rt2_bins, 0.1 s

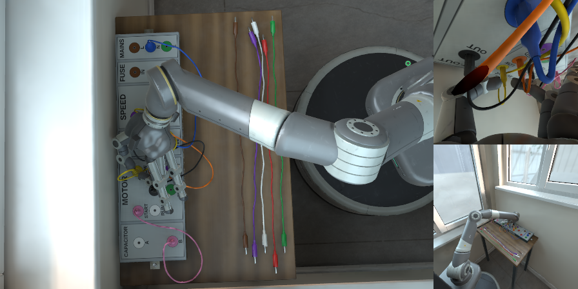R 767 -155 68, 58 40 -71, -43 89 15, 17, tips 0 -20 157, 30 123 159, 0 20 160, -30 124 157. Base. Camera 614 12 1373, -4 -11 -99, -90 43 -1

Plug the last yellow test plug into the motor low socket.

0 123 125 134 128 128 128 226 128 128 128 128 128 128 128 128 128 128 128 128 128 128 128
